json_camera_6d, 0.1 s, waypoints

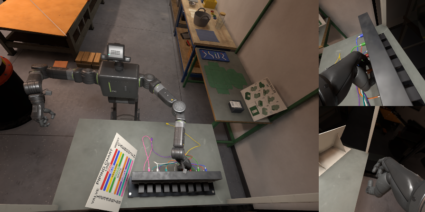R -667 98 905, 21 60 77, -14 80 -58, 15, tips 17 26 106, 17 68 108, 7 43 74, -10 40 66, -22 39 60. L 157 456 1019, -29 77 57, -93 -9 -35, 2, tips 19 -34 105, 19 -57 107, 7 -45 62, -10 -43 56, -22 -42 50. Base. Camera 2057, 15 -56 -81
{"right": {"position": [-0.667, 0.098, 0.905], "rotation": [0.967, -0.014, -0.255, -0.143, 0.799, -0.584], "gripper": 0.015, "thumb": [0.017, 0.026, 0.106], "index": [0.017, 0.068, 0.108], "middle": [0.007, 0.043, 0.074], "ring": [-0.010, 0.040, 0.066], "little": [-0.022, 0.039, 0.060]}, "left": {"position": [0.157, 0.456, 1.019], "rotation": [0.221, 0.631, -0.744, -0.930, -0.093, -0.354], "gripper": 0.002, "thumb": [0.019, -0.034, 0.105], "index": [0.019, -0.057, 0.107], "middle": [0.007, -0.045, 0.062], "ring": [-0.010, -0.043, 0.056], "little": [-0.022, -0.042, 0.050]}, "base": [0.000, 0.000, 0.000]}

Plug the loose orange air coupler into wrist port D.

{"right": {"position": [-0.667, 0.098, 0.905], "rotation": [0.966, -0.010, -0.258, -0.148, 0.796, -0.587], "gripper": 0.015, "thumb": [0.017, 0.026, 0.106], "index": [0.017, 0.069, 0.108], "middle": [0.007, 0.044, 0.073], "ring": [-0.010, 0.041, 0.065], "little": [-0.021, 0.039, 0.060]}, "left": {"position": [0.156, 0.460, 1.015], "rotation": [0.210, 0.629, -0.749, -0.932, -0.102, -0.347], "gripper": 0.000, "thumb": [0.022, -0.047, 0.098], "index": [0.021, -0.043, 0.099], "middle": [0.007, -0.045, 0.063], "ring": [-0.010, -0.043, 0.056], "little": [-0.022, -0.042, 0.050]}, "base": [0.000, 0.000, 0.000]}
